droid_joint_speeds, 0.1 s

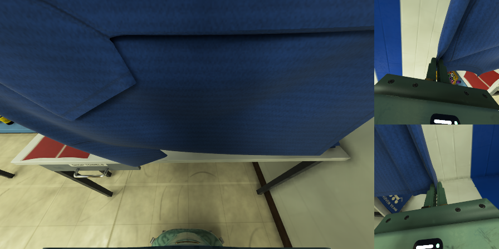R joints 131 73 -32 139 143 -137 22, 317 -311 1356, 98 0 -22, 22 1 98, 4. L joints 132 73 -32 139 144 -138 23, 317 313 1356, 97 0 -22, -22 -1 -97, 5. Torso joints 269. Base. Head 0 49. Camera 173 0 1301, 66 0 -75, 0 -100 0

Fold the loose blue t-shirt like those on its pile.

[0.00, 0.00, 0.00, 0.00, 0.00, 0.00, 0.00, 0.98, 0.00, 0.00, 0.00, 0.00, 0.00, 0.00, 0.00, 0.97, 0.000, 0.000, 0.000, 0.00, 0.00, 0.00]
